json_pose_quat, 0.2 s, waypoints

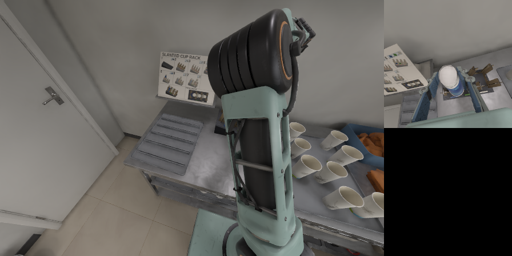R 700 36 1267, 64 14 -75, 5 -99 -14, 53. Base. Head 17 47. Camera -4 158 1570, 65 20 -73, 29 -96 0
{"arm": {"position": [0.700, 0.036, 1.267], "rotation": [0.073, -0.936, -0.002, -0.344], "gripper": 0.053}, "base": [0.000, 0.000, 0.000], "head": [0.297, 0.819]}

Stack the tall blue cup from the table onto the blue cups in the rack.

{"arm": {"position": [0.714, 0.038, 1.260], "rotation": [0.093, -0.915, 0.036, -0.391], "gripper": 0.052}}
